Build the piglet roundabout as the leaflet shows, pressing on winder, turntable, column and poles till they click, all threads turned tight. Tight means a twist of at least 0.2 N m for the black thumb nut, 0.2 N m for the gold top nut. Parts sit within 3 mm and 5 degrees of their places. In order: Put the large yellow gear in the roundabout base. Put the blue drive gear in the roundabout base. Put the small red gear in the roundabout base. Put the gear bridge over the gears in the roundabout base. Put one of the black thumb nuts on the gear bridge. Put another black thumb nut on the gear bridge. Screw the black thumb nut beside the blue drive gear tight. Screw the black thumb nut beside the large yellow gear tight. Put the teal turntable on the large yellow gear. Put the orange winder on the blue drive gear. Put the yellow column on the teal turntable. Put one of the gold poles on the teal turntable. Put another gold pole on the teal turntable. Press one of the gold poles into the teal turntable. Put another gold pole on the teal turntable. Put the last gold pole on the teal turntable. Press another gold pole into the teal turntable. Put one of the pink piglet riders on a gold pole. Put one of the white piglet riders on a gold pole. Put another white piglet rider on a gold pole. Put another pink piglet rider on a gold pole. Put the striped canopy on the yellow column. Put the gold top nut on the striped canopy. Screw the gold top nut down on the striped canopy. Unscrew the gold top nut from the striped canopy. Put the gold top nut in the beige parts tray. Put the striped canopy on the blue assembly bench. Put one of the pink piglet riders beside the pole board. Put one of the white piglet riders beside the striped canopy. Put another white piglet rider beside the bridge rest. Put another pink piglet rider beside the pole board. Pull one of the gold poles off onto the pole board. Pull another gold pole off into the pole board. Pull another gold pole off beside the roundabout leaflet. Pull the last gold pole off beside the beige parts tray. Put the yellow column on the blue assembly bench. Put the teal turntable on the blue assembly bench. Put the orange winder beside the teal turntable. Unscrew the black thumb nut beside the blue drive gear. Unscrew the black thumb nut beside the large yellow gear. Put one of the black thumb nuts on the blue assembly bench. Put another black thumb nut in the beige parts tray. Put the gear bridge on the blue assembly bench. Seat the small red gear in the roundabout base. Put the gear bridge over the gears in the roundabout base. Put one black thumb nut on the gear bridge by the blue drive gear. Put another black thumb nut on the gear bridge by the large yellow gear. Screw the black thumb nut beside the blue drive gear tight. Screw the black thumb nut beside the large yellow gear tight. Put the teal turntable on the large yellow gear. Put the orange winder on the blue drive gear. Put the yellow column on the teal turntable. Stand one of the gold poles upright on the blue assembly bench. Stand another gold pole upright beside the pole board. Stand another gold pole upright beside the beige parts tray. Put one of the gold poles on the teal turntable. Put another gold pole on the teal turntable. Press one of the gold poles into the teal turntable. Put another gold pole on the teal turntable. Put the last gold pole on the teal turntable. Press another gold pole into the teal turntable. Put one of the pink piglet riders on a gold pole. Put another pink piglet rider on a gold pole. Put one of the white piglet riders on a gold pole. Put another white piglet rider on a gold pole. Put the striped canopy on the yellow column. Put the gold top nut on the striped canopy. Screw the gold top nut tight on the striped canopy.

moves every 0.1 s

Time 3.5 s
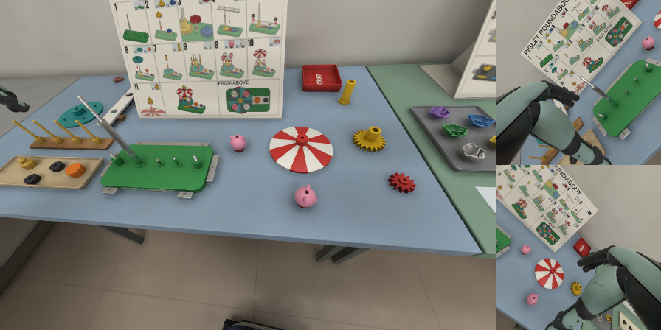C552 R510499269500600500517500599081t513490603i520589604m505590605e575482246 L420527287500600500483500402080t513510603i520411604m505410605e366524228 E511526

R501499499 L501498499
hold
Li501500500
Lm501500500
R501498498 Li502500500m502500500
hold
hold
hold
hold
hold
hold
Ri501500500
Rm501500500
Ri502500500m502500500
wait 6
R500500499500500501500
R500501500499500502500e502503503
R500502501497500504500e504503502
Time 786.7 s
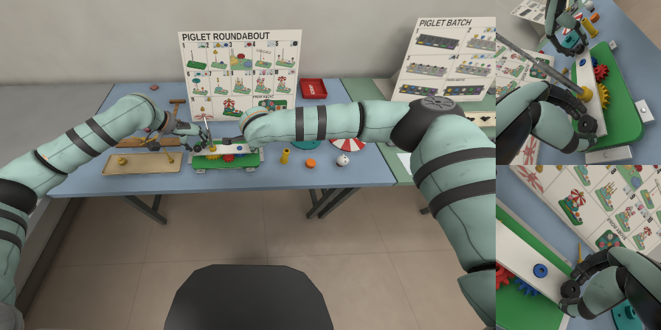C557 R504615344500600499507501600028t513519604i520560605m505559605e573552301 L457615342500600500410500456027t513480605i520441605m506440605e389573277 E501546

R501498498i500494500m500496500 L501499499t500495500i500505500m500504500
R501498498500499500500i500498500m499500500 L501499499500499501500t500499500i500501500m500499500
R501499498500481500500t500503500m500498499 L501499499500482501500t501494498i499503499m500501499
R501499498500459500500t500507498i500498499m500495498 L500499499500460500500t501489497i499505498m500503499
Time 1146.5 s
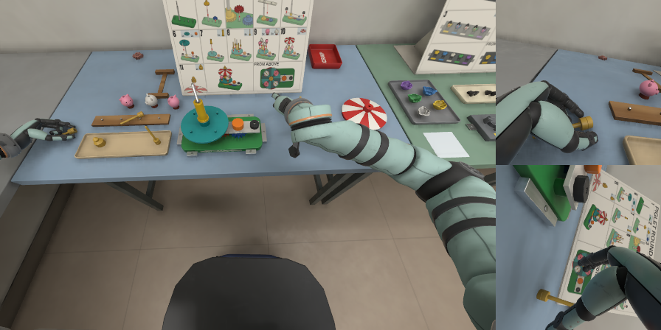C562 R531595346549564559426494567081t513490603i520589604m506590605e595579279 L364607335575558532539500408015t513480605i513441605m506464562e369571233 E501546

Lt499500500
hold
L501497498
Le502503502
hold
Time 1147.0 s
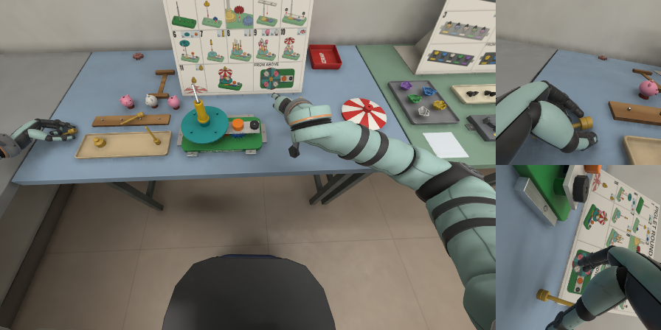C562 R531595346549564559426494567081t513490603i520589604m506590605e595580279 L364607335575558532539500408015t513480605i513441605m506464562e369572233 E501546

hold
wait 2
Lt500497500i500502500
Lt500495500i500504500
Lt500495500
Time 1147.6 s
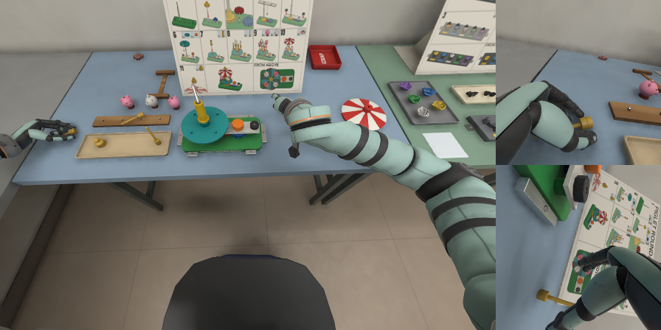C562 R531595346549564559426494567081t513490603i520589604m506590605e595580279 L364607335575558532539500408012t513478605i513443605m506464562e370572233 E501546

Lt500495500i500504500
Lt500495500i500504500
Lt500496500i500504500
Lt500495500i500504500
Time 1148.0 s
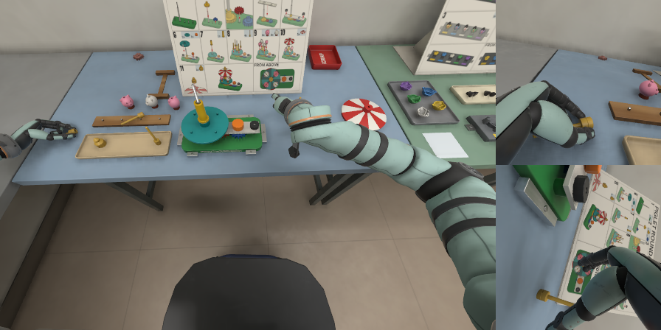C562 R531595346549564559426494567081t513490603i520589604m506590605e595580279 L364607335575558532539500408005t513473605i513447605m506464562e370572233 E501546

Lt500498499i500502499
Lt500494498i501506498m500500498
Lt501491497i502509497m500500497
L501496499
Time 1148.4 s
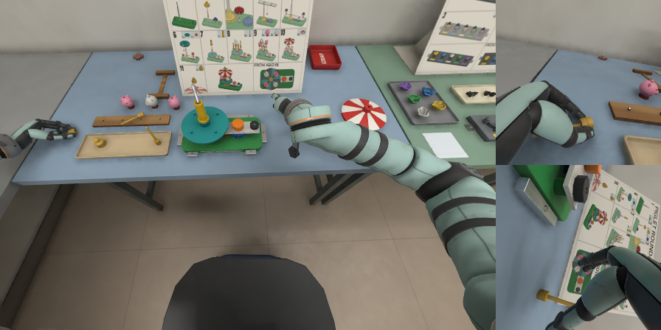C562 R531595346549564559426494567081t513490603i520589604m506590605e595580279 L364607335575558532539500408003t513472604i513448605m506464561e370572233 E501546

L501489500499499502500t501491497m500500497
L501482500497499505500m500500497
L501484501495500510500
L501489503493500515500m500500497
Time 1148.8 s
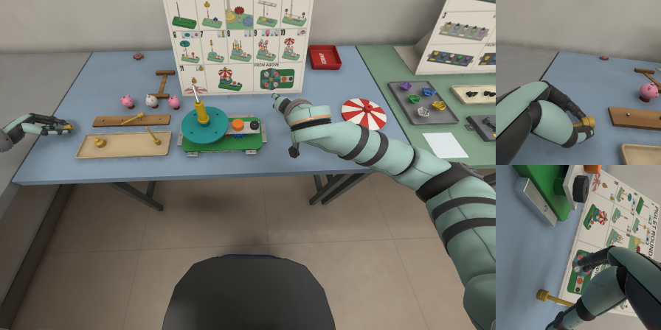C562 R531595346549564559426494567081t513490603i520589604m506590605e595580279 L364603336570565530540499408003t513471604i514448605m506464557e367566233 E501546

L501492503493500517500
L501493503493500517500
L502494503492500517500m500500498
L502495503492499517500
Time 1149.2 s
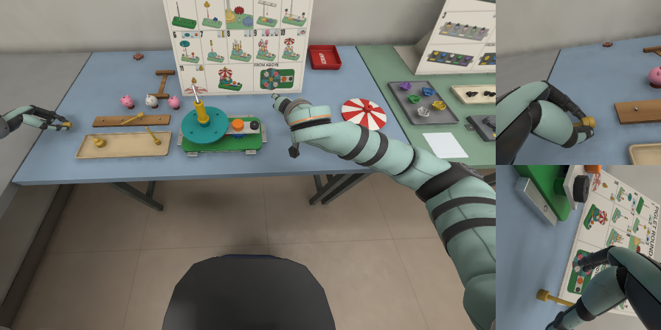C562 R531595346549564559426494567081t513490603i520589604m506590605e595580279 L363601337551584521540499408003t513471604i514448605m506464555e366552235 E501546

L501495503493499516500
L501495503493500516500m500499499
L501495503492500517500
L501495503492499517500
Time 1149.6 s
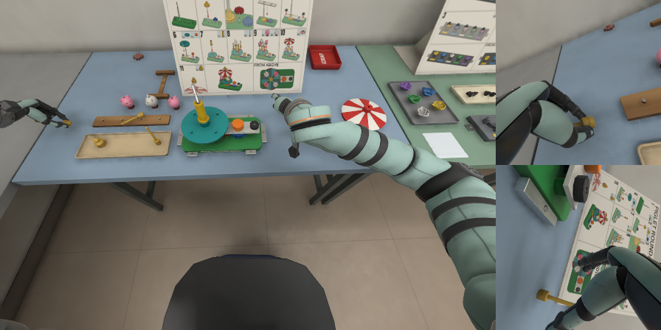C562 R531595346549564559426494567081t513490603i520589604m506590605e595580279 L363601339528595511541499409003t513471604i514448605m506463553e366544240 E501546

L501495503493499517500
L502495503493500517500
L502496503492500517500
L501496503492499517500
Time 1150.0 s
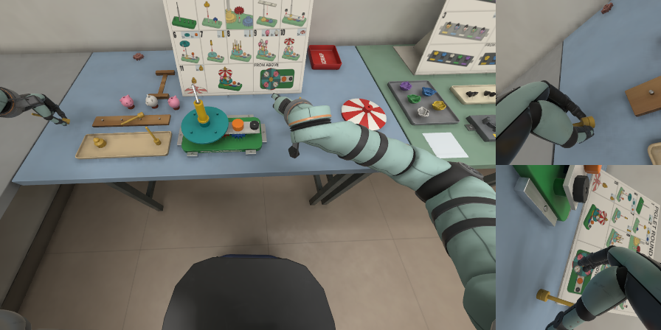C562 R531595346549564559426494567081t513490603i520589604m506590605e595580279 L362600341502600500542499409003t513471604i514448605m506463553e367544245 E501546

L502497503493499517500
L502497503493500517500
L502496504492500517500
L502496504492500517500
